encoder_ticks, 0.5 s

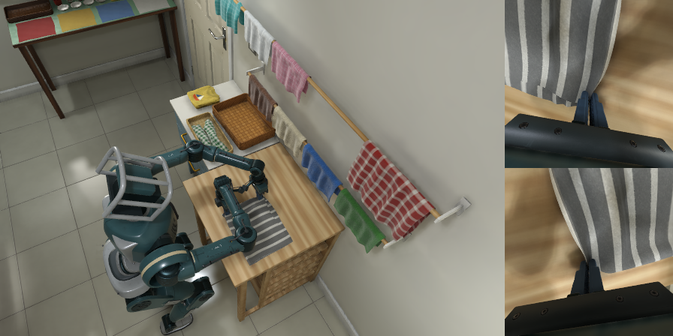R joints 82 5 -95 89 82 -94 86, 398 26 14, -1 -18 -98, 0 -98 18, 4. L joints 82 10 -90 54 91 -77 -136, 582 27 15, 1 -17 -98, 1 98 -17, 5. Torso joints 300. Base. Camera 70 -724 1510, 31 50 -81, 88 -48 3
2984,2099,965,3066,2981,974,3025,4,2979,2157,1025,2668,3082,1174,496,5,300,0,0,2048

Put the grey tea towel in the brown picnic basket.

2983,2099,964,3066,2980,974,3025,3,2983,2159,1021,2671,3077,1166,498,23,300,0,0,2048
